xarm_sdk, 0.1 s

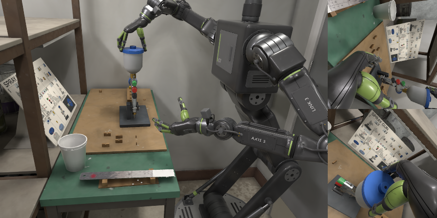R 448 -220 343, 0 -1 -100, 100 9 0, 93, tips 14 -8 124, 21 101 126, 4 101 125, -12 98 122, -28 104 103. L 335 105 177, 37 -89 28, -76 -11 64, 96, tips 15 13 123, 21 -106 124, 4 -107 125, -13 -107 122, -28 -104 102. Base. Camera 488 898 534, -16 -90 -40, -99 15 4
right.set_servo_cartesian([448.0, -220.3, 342.5, 180.0, 0.6, 95.4])
right.set_gripper_position(827)
right.move_thumb(13.9, -7.6, 124.3)
right.move_index(21.3, 100.8, 125.7)
right.move_middle(4.0, 100.8, 125.1)
right.move_ring(-12.3, 97.8, 121.6)
right.move_little(-28.5, 103.9, 102.5)
left.set_servo_cartesian([334.8, 105.4, 177.5, 66.3, -45.5, 39.9])
left.set_gripper_position(850)
left.move_thumb(15.1, 12.7, 122.6)
left.move_index(20.7, -106.4, 123.9)
left.move_middle(3.8, -106.6, 125.2)
left.move_ring(-12.6, -106.6, 121.9)
left.move_little(-27.8, -104.1, 102.2)
base.move(0.0, 0.0, 0.0)

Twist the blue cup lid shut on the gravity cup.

right.set_servo_cartesian([449.3, -220.0, 341.8, 180.0, 0.6, 85.9])
right.set_gripper_position(695)
right.move_thumb(16.2, 13.7, 127.5)
right.move_index(20.7, 93.0, 127.7)
right.move_middle(3.7, 95.1, 125.1)
right.move_ring(-12.4, 97.5, 121.6)
right.move_little(-28.4, 104.7, 102.2)
left.set_servo_cartesian([334.7, 105.1, 177.5, 66.2, -45.4, 39.9])
left.move_thumb(15.1, 13.1, 122.2)
left.move_index(20.6, -107.4, 123.4)
left.move_ring(-12.5, -106.0, 122.0)
left.move_little(-27.7, -104.5, 102.7)
base.move(0.1, 0.0, 0.0)
